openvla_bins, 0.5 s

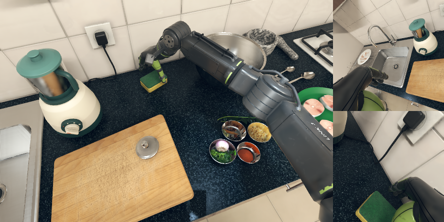R -55 -143 734, 3 58 82, -78 -50 38, 96, tips 15 -9 124, 21 102 125, 3 102 125, -13 102 122, -28 102 104. L -89 113 101, 3 58 81, 89 35 -28, 96, tips 15 12 123, 21 -106 124, 4 -106 125, -13 -107 122, -28 -104 102. Camera 573, -3 -58 -82

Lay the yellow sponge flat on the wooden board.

129 143 150 128 128 128 254 128 128 128 128 128 128 128 128 128 128 128 128 128 128 128 128 128 128 128 128 128 255 128 128 128 128 128 128 128 128 128 128 128 128 128 128 128
